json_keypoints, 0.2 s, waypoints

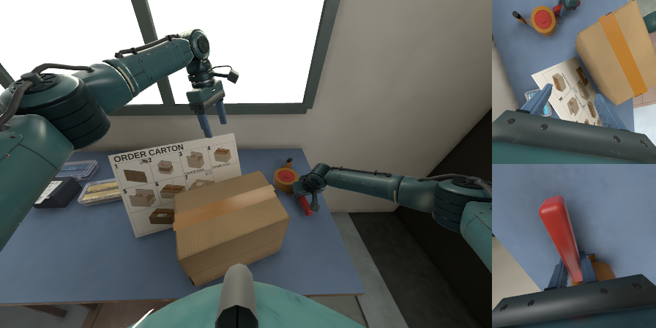R 585 -245 24, 36 6 -93, -16 99 0, 22. L 603 72 346, -8 -16 -98, -91 42 0, 80. Base. Head -2 41. Camera 114 -3 617, 75 -3 -66, -3 -100 0
{"right": {"points": [541.9, -251.9, 135.1, 588.8, -265.5, 23.5, 582.2, -224.2, 23.5]}, "left": {"points": [612.1, 90.7, 464.5, 557.5, 93.1, 346.6, 648.1, 51.0, 346.1]}, "base": [0.0, 0.0, 0.000], "head": [-0.035, 0.716]}

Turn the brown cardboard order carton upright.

{"right": {"points": [543.0, -251.9, 134.5, 591.1, -279.4, 22.5, 580.1, -210.4, 22.6]}, "left": {"points": [611.9, 90.8, 464.7, 557.3, 93.2, 346.7, 647.9, 51.0, 346.3]}, "base": [0.0, 0.1, 0.000]}
